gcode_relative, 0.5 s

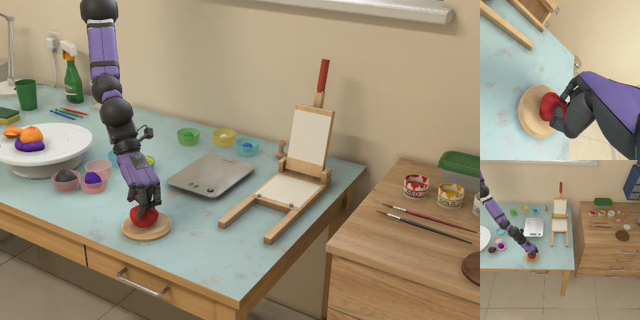R 315 -229 58, -6 -13 -99, 97 -25 -3, 0, tips 17 32 104, 18 63 105, 7 32 73, -13 70 120, -15 35 91. Base. Camera 1138 -1121 773, -47 76 -44, 85 53 1

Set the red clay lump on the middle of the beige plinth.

G91 G1 X-0.1 Y-0.7 Z-2.4 A-3.1 B0.9 C0.0 S0.0
